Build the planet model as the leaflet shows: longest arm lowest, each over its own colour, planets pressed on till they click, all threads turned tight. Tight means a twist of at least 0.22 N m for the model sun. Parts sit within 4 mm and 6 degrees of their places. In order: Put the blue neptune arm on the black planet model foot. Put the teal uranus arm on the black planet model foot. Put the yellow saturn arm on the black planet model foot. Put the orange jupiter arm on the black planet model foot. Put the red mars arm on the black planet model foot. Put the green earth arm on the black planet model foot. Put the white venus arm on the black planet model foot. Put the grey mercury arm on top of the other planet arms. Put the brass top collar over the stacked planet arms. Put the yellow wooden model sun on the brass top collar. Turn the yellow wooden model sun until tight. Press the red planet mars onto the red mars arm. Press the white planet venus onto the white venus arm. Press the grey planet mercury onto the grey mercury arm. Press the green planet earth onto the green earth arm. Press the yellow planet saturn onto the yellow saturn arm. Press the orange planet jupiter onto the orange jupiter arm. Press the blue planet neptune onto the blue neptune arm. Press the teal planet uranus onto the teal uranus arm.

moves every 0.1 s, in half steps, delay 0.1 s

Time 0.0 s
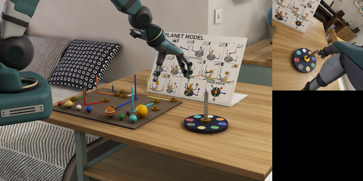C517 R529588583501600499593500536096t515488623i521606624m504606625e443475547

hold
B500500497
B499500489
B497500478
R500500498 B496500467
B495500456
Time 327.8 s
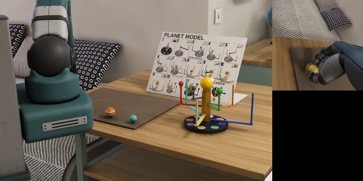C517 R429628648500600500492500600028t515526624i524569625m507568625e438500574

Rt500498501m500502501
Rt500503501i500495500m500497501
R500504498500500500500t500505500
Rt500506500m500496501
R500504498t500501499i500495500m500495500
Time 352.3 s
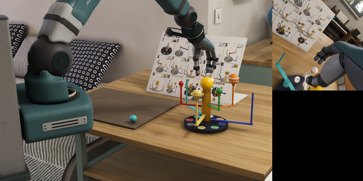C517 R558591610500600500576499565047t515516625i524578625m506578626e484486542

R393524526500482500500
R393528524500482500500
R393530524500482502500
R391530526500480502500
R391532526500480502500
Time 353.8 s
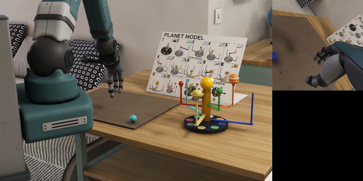C517 R472615628500600500526500597047t515516625i524578625m506578626e456486558

R397528522502478500500
R416524518502482502500
R439516512500486502500
R465508507
hold
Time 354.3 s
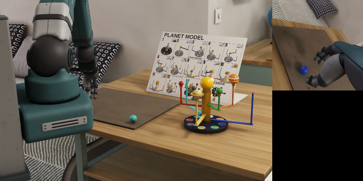C517 R453621632500600500510500600047t515516625i524578625m506578626e449489564

R496500500
hold
R498500500
hold
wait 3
R500516500t500503499i500499500m500498499
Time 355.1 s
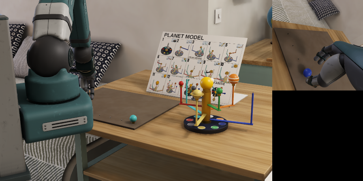C517 R451621633500600500509500600047t515516625i524578625m506578626e449490564

R500532500t500510499i500496500m500495499
R500540500t500504499i500499500m500498499
R500534500t500510499i500495500m500495499
R500520498t500496500i500500501m500501500
Rt500496501i500500501m500501501
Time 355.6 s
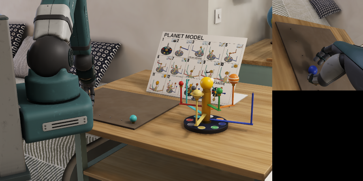C517 R451629633500600500509500600034t516524623i524574625m506573624e449495570

Ri500502500
hold
Rt500505500i500493499m500495500
Ri500495500
Rt500506500i500495500m500495500
Rt500505500i500495500m500495500
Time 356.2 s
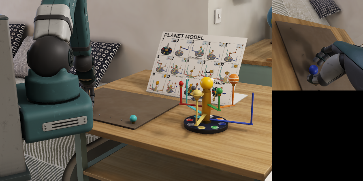C517 R451629632500600500509500600035t515522624i524571625m506572625e449495570

Ri500495500m500495500
Rt500504500i500495500m500495500
Rt500504500i500495500m500495500
Rt500505500i500495500m500495500
Rt499504500i500495500m500495500
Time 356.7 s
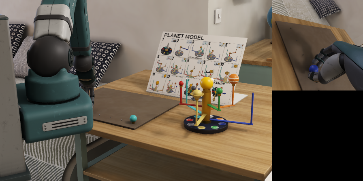C517 R451629632500600500509500600022t516528625i524564625m506565625e449495570

Rt499500500i500495500m501500500
hold
Rt500506498i500499499m500497498
Rt501511497i499498498m499495498
Rt501508498i499499499m499496499
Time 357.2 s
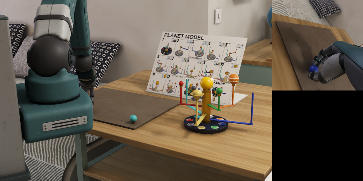C517 R451629632500600500509500600019t515528625i524560626m507563625e449495570

R500498500t501507498
R500488500i500498500m500496499
R504476498i500497499
R517472494500504500500t500507499
R533476489500508500500m500495498
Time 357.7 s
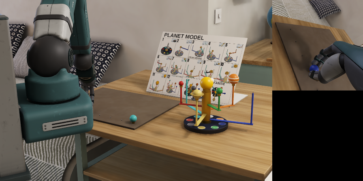C517 R451627632500600500509500600017t516530624i524561625m506563626e449493568

R556474479500514500500
R577468471500518500500
R592460467500522500500
R598458463500524500500t500509497i499497499
R600458464500524500500m500495498
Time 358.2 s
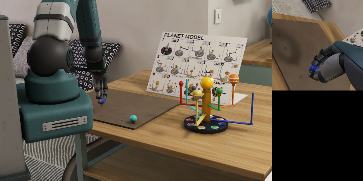C517 R466619627500600500522500597016t516530625i524560625m506563625e455487560

R602460462500524500500t500510497
R602458462500524498500i499496499m500494498
R604458462498524500500
R604458462498526500500
R604458462500526500500
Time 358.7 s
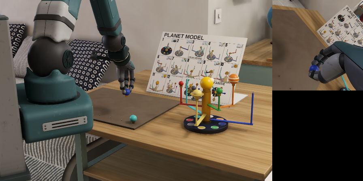C517 R492608617500600500544500590016t515531624i524560625m506563625e462480548

R602458460500524498500
R604458460500522498500
R604458460498522498500
R604460462498522500500
R604460460500524500500
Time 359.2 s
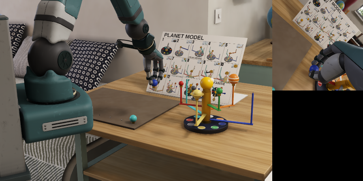C517 R517597608500600500562500578016t515531624i524560625m506563626e467477538

R602460460500522498500
R596464461500520498500
R590470465500518500500
R580476468500514500500
R573482471500512498500
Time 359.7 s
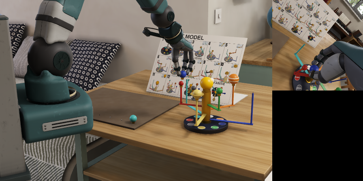C517 R542587599499600500576500565016t515531624i524560625m506563626e472477533

R582488468500514498500
R596494461500516500500
R604504460500518500500
R605516458500516500500
R605522458500516498500
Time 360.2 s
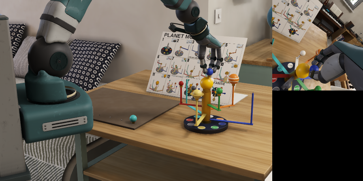C517 R565585590499600500584500554016t515531624i524560625m506563626e482481533

R602524460500516498500
R598524461500514498500
R592522463500512498500
R571518471500510498500
R548516479
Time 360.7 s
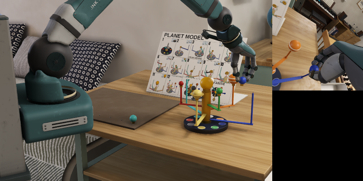C517 R593591580499600500591501541016t515531624i524560625m506563626e500494533

R523508490500502498500
R509502495
hold
hold
R500508500
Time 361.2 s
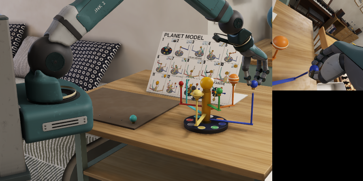C517 R597593578500600500592500539016t515531624i524560625m506563626e502496533

R500514502
R500516502
R500512500
hold
hold
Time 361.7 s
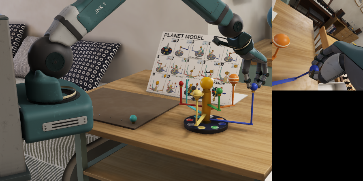C517 R597596578500600500592500539016t515531624i524560625m506563626e503497533

R500502500
hold
R500500500
hold
Rt501516495i499493498m500490495
Rt502526490i498488496m499485493
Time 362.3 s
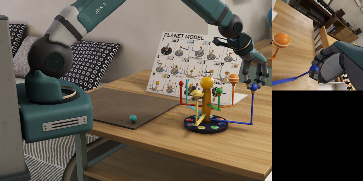C517 R597596578500600500592500539016t515531624i524560625m506563625e503498533

R500506500t503530488i498487495m499484492
R500514500
R500522500
R500528498
R498530500
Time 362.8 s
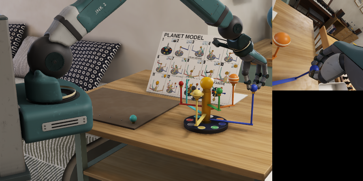C517 R597597578501600500592499539014t516531624i524558624m506562624e504498534

R498528500t503530487i497488495m499486494
hold
hold
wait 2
R498516500
R498506500
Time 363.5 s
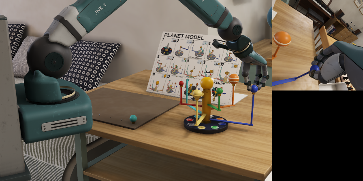C517 R598597578501600501592498539014t515532624i524558624m506562624e504499534

R500498498
R500492498
R500492498
hold
R502494498
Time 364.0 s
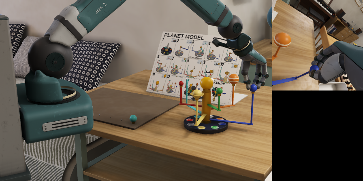C517 R597596578500600500592500540014t516531624i524558624m506562625e503498534

hold
Rt502523492i498491497m499489496
R502496498t500508498i499497499m500496499
R502498498t500499500i500501500m500501500
Rt500497500i500503500m500503500
Rt500495500i500505500m500505500
R500498498t499487500i501516500m500515500
R500492500t499487500i500518500m500511500
R494476501t499492500i500512500
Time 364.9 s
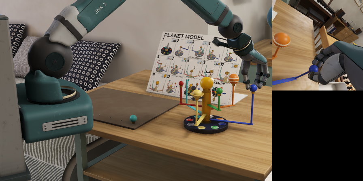C517 R597596578500600500592500539027t516525624i524565625m506568625e503498533

R485462505500498500500t500498500i500503500
R465466507500496500500
R447478511500494500500
R426486517500492500500
R409490523500490502500
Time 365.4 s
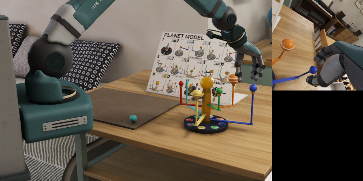C517 R591589579501600500591499542043t515518624i524576625m506576625e497491532

R399490524500488502500
R395492526500486500500
R393496526500486500500
R393502526500486502500
R395510526500484502500
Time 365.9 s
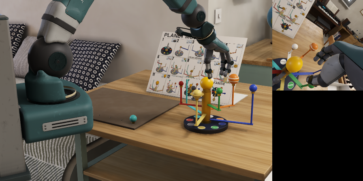C517 R562587586501600501585499553043t515518624i524576625m506576625e479479531

R397518526498482502500
R397526528500482502500
R397534528500482502500
R399542526500482502500
R405548525500482502500
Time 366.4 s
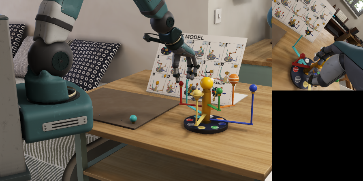C517 R535593592501600500575500566043t515518624i524576625m506576625e470476532

R407554523500482502500
R409560523500482502500
R411562524500482500500
R413562524500480500500
R413562522500480500500
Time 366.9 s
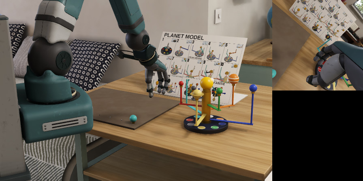C517 R514607597500600500565500576043t515518624i524576625m506576625e469478538

R418560520500482502500
R432546517502484500500
R450534513502488500500
R471518507
R488506503500498502500
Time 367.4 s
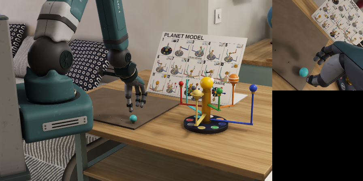C517 R496620601501600500552500585043t515518624i524576625m506576625e470484550

hold
hold
R500516502
R502532502
R502538500
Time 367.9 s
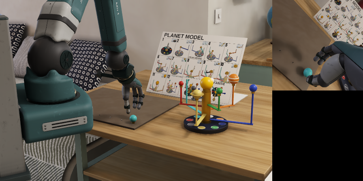C517 R495623601500600500551500586043t515518624i524576625m506576625e471487554

R502534500
R500520498
hold
hold
R500500500
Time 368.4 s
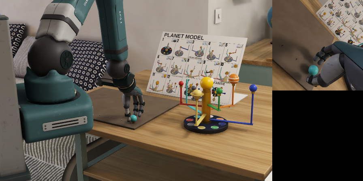C517 R495629601500600500551500586043t515518624i524576625m506576625e473490557

hold
Rt500506500i500496500m501496500
hold
Ri500496500m500496500
Rt500505500i500496500m500495500
Rt500504500i500496500
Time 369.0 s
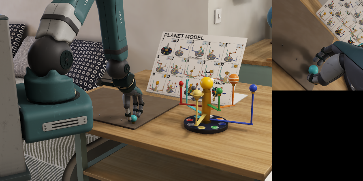C517 R495629601500600500551500586034t515523624i524571625m506572625e473491557

Rt500504500i500496500m500496500
Rt500504500i500496500m500495500
Rt500504500i500496500
Rt500504500i500496500m500495500
Rt500502500i500496500m500495500
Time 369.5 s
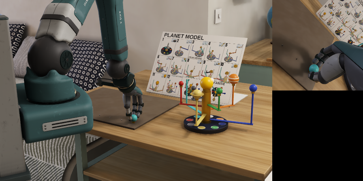C517 R495629601500600500551500586023t515528624i524566625m506565625e473491557

Rt500499500i500496500m500501500
Ri500496501m500501500
Ri500496500
Rt500504499i499500500m500498500
Rt500508498i499499499m500496499
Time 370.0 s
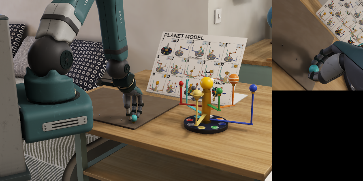C517 R495629601500600500551500586021t515527625i524561626m507565625e473491557

Rt500506499i499501499m500497499
R500494500t500506499i500498499m500497499
R500480500m500496499
R504472500t500507498i500497499
R510472503500502500500
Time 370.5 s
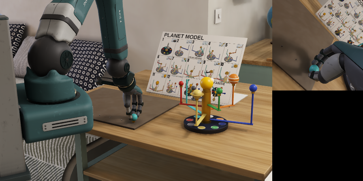C517 R495627602500600500551500586018t515530624i524561625m507564626e472489556

R523472512500504500500m499496498
R542466522500506500500m499495498
R561460530500508500500
R575454537500510500500t500507499
R582448540500510500500
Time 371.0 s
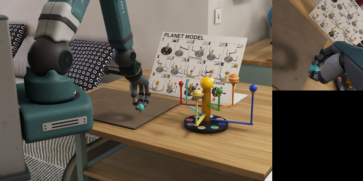C517 R503619606500600500555500583017t515530624i524560625m506564625e472485551

R584446542500510500500t500508498
R584446542500510500500
R586448541500508498500m500495498
R586448541500508498500
R586448541500508500500
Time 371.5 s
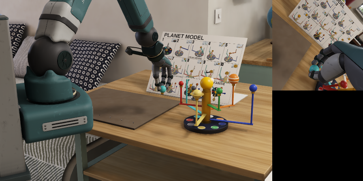C517 R525605617500600500562501578017t515530624i524560625m506564625e475485548

R581450540500508500500t500508498
R573454535502506498500
R558468528502504498500m500494498
R540486518t500509498
R523498510
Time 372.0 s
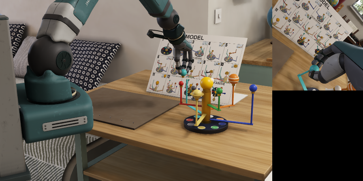C517 R545593627500600500567500574017t515530624i524560625m506564625e481489550

hold
hold
hold
R500500500500500500500
R500502500
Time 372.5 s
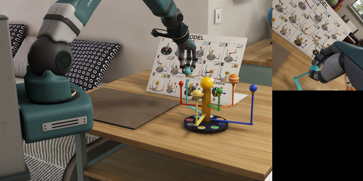C517 R547593629500600500567500574017t515530624i524560625m506564625e482490551

R500506500
R500512500
R500514500
R500512500
hold
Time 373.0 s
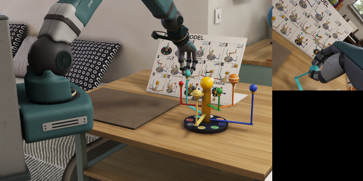C517 R548595629500600500567500574017t515530624i524560625m506564625e483491551

R500502498
hold
hold
R500500500t499512497i499497500m500492497
R500502500t500521493i498492498m500488495
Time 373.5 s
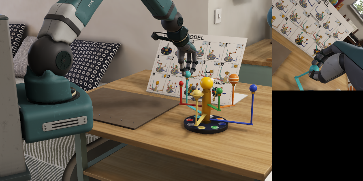C517 R548596628500600500567500574017t515531624i524560625m506564625e483491551

R500510500t502530488i498488496m499484492
R500518500m499483492
R500524500t502530487i498488496m499483492
R500528498
R500526498
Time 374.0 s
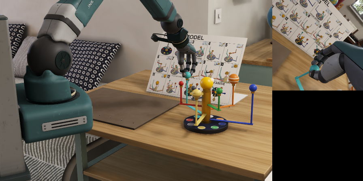C517 R548597629501600501567499574015t515531624i524559625m507563625e483492552

Rt503531487i497488495m499485494
R500528498
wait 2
R500518498
R500510498
R500502498
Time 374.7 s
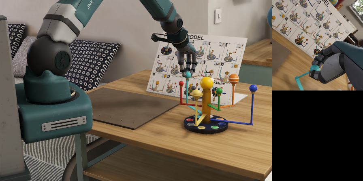C517 R548597629501600501567499574015t515531624i523559624m507563625e483492552

R500494498
R500494498
R500494498
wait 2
R500496498t501515495i499493498m499491497
R500498498t500499500i500499500m500499500
Rt500498500i500502500m500502500
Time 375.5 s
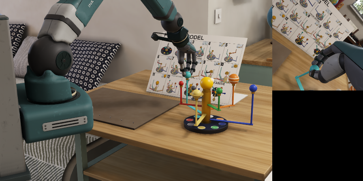C517 R547596629500600500567500574015t515532624i523560625m506564626e483492552

Rt500496500i500504500m500504500
R500498500t500490500i500511500m500510500
R500492500t500476499i501524499m500522499
R500472500t500473500i500530500m500525500
R500450498t500480500i500521500m500518499
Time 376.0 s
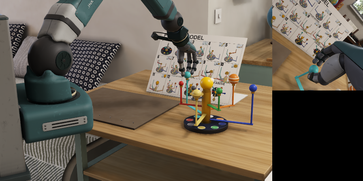C517 R547595628500600500567500574047t516516624i524577625m507579626e482491551

R493436491m500508500
R486434483
R471444467
R458456452
R448462441
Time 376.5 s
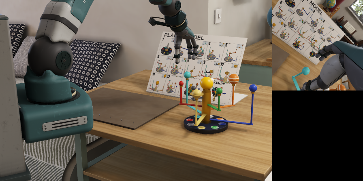C517 R544581625500600500567500574076t515501624i524592625m507592626e476484544

R444464434t500501500
R453470443
R466478460
R482490480
hold
